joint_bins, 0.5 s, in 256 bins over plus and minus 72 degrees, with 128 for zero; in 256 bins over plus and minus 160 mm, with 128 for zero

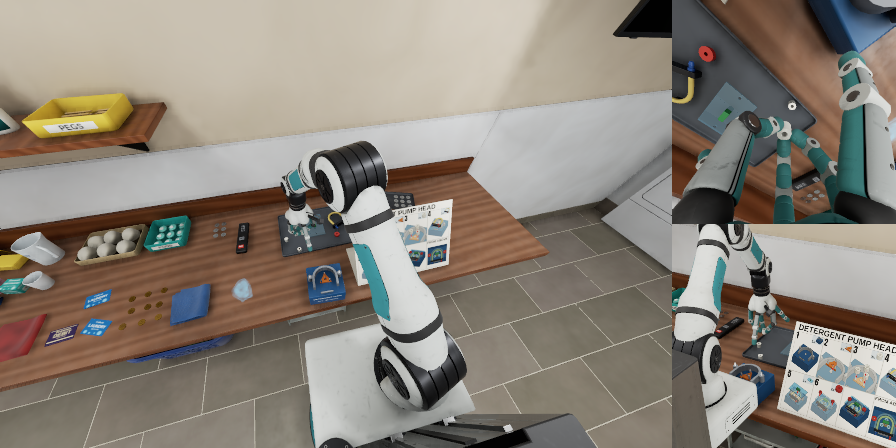R joints -18 41 91 0 47 -66, 621 186 147, 1 0 -100, 11 99 0, 14, tips 0 -14 146, 93 -30 144, 9 12 146, -9 12 146, -100 -33 140. Torso joints 766. Base. Camera 19 172 881, 63 -14 -76, -21 -98 0

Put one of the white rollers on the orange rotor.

128 102 175 127 107 103 0 128 128 128 128 128 128 128 128 128 128 128 128 128 128 128 128 128 128 128
